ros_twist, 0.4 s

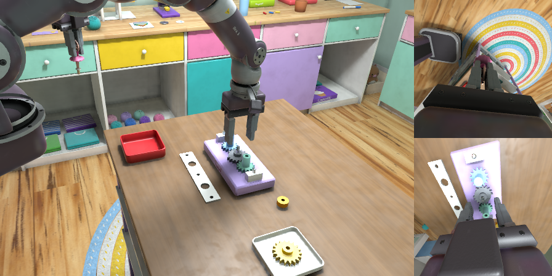R 557 -301 101, -1 1 -100, 85 -52 -1, 50. L 493 262 212, 0 0 -100, 100 0 0, 14. Base. Camera -119 -693 594, 68 50 -54, 61 -80 3

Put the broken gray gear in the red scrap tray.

right_twist: {linear: {x: 0.000, y: 0.000, z: -0.013}, angular: {x: 0.00, y: 0.00, z: 0.00}}
right_gripper: {position: 0.035}
left_twist: {linear: {x: 0.000, y: 0.000, z: 0.000}, angular: {x: 0.00, y: 0.00, z: 0.00}}
left_gripper: {position: 0.009}
cmd_vel: {linear: {x: 0.000, y: 0.000}, angular: {z: 0.000}}
